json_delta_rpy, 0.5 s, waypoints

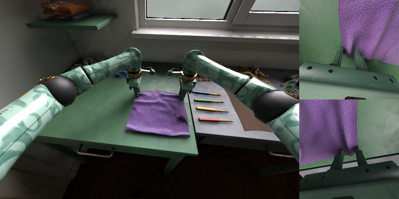R 651 -136 774, 0 1 -100, 100 -2 0, 32. L 652 114 774, 0 -1 -100, -100 0 0, 32. Base. Head 5 48. Camera 225 7 1199, 67 6 -74, 9 -100 0

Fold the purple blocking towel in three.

{"right": {"position": {"x": -3.1, "y": 0.0, "z": -3.7}, "rotation": {"roll": 0.0, "pitch": 0.4, "yaw": 0.0}, "grip": 0.22}, "left": {"position": {"x": -3.4, "y": 0.6, "z": -3.7}, "rotation": {"roll": -0.1, "pitch": 0.4, "yaw": 0.0}, "grip": 0.22}, "base": {"forward": 0.1, "left": -0.1, "turn_left": 0.0}}
